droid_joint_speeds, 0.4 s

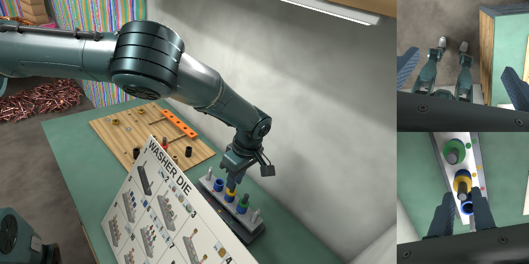R joints 72 128 -122 69 -57 54 -96, -70 -728 130, 1 0 -100, -37 93 -1, 23. L joints 116 8 -92 75 114 -98 68, 457 -15 438, 0 0 -100, 0 -100 0, 110. Torso joints 486. Base. Camera -429 -430 637, 72 -33 -62, -33 -94 12

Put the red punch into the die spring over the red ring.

[-0.49, 0.03, 0.47, 0.75, -0.22, -0.18, 0.74, 0.75, 0.00, -0.01, 0.00, -0.01, 0.00, 0.00, 0.00, 0.00, -0.002, 0.000, 0.000, 0.000]
